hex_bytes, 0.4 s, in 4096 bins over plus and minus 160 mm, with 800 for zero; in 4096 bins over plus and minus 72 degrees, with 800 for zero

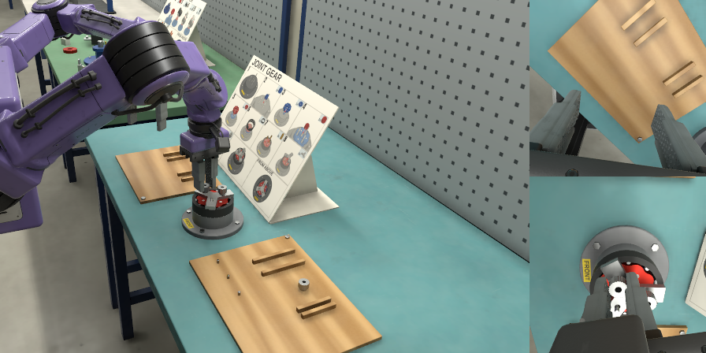R -102 548 951, 0 100 0, 77 0 64, 20. L -269 498 1159, 0 100 0, 92 0 -39, 76. Base. Camera 1490, 3 48 88, 100 -6 0

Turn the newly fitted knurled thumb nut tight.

8038048017FC803BA6E5A800800800800800800306800800800
